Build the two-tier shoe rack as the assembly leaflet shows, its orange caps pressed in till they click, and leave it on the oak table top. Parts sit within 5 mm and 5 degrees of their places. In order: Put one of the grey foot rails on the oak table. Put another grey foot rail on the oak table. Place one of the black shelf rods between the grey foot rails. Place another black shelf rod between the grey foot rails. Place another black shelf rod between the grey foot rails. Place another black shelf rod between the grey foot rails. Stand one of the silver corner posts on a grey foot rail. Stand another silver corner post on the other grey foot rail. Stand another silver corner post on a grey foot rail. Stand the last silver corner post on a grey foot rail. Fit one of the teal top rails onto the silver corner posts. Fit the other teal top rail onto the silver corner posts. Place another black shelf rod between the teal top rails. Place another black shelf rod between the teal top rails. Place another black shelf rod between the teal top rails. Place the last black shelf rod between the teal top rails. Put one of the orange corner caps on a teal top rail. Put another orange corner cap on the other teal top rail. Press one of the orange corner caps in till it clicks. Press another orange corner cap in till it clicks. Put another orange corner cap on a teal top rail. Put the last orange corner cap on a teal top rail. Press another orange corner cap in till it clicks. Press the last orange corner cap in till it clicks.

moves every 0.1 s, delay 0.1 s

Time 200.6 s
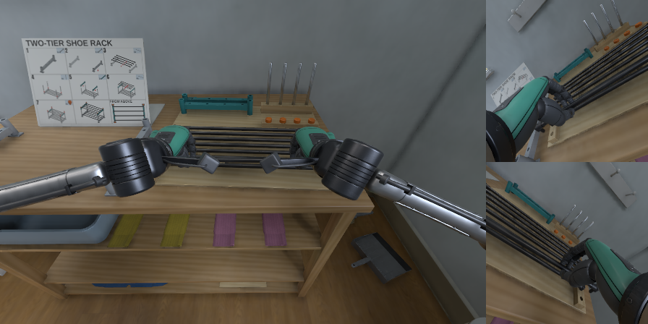C541 R533578342501591541502459591007t515536624i523558626m506559625r490541558l479540553e607565262 L468577344501591542497542409007t515465624i524443626m506443625r491460558l479460553e388548265 E500527

Rt501516494r499501498l500501498
Lt501484495r499499499l500499499
hold
hold
Lr500499499
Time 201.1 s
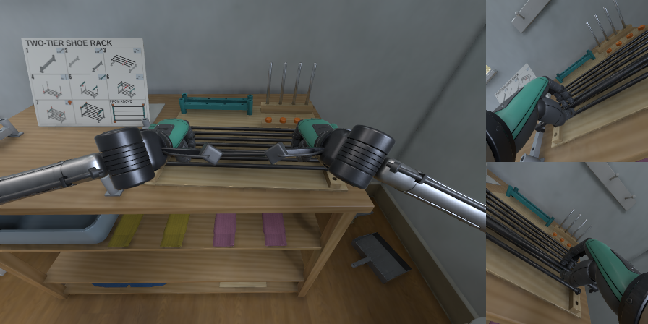C541 R534575343501591541501459591007t515536624i523558626m506559625r490542556l478542551e607563262 L468574343501591542498542409007t515465624i524443626m506443625r490459557l478459551e388547267 E500527

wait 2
B500502500
B500506500
B500513500
B500520500
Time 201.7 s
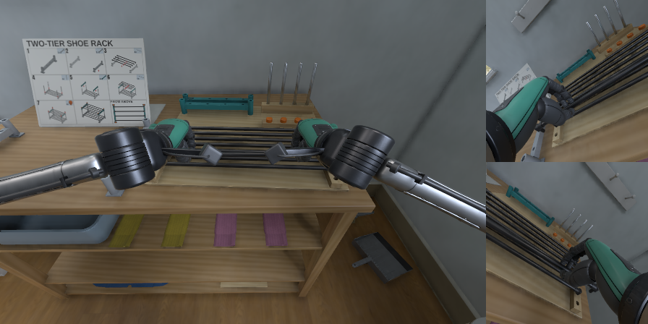C541 R534575343500591541501459591007t515536624i523558626m506559625r490542556l478542551e607564262 L468574343501591542498542409007t515465624i524443626m506443625r490458556l478459551e388547267 E500527

B500527500
B499533500
B499539500
B499545500
